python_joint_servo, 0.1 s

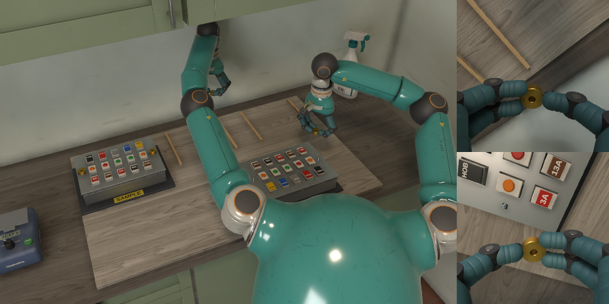R joints 137 35 -67 84 -70 105 -149, 448 50 1046, 0 0 -100, 60 80 0, 16, tips 0 -18 129, 12 14 130, -12 16 131. L joints 136 65 -97 39 -72 104 81, 633 405 1046, 1 0 -100, 20 98 0, 15, tips 0 18 129, 12 -13 129, -12 -17 131. Torso joints 367. Base. Camera -600 149 1880, 74 13 -66, 14 -99 -3
right.servo_j([2.384, 0.606, -1.166, 1.469, -1.224, 1.826, -2.606])
right.gripper.move(0.016)
right.move_thumb(0.000, -0.018, 0.129)
right.move_index(0.012, 0.014, 0.130)
right.move_middle(-0.012, 0.016, 0.131)
left.servo_j([2.375, 1.132, -1.688, 0.680, -1.255, 1.817, 1.421])
left.gripper.move(0.015)
left.move_thumb(0.000, 0.018, 0.129)
left.move_index(0.012, -0.013, 0.129)
left.move_middle(-0.012, -0.017, 0.131)
torso.move(0.367)
base.move(0.000, 0.000, 0.000)

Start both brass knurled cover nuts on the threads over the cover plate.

right.servo_j([2.380, 0.613, -1.163, 1.478, -1.225, 1.818, -2.604])
right.gripper.move(0.001)
right.move_thumb(0.000, -0.014, 0.127)
right.move_index(0.012, 0.010, 0.128)
right.move_middle(-0.012, 0.009, 0.128)
left.servo_j([2.375, 1.132, -1.688, 0.681, -1.254, 1.817, 1.422])
left.gripper.move(0.000)
left.move_thumb(0.000, 0.013, 0.126)
left.move_index(0.012, -0.011, 0.128)
left.move_middle(-0.012, -0.010, 0.128)
base.move(0.000, -0.001, 0.099)
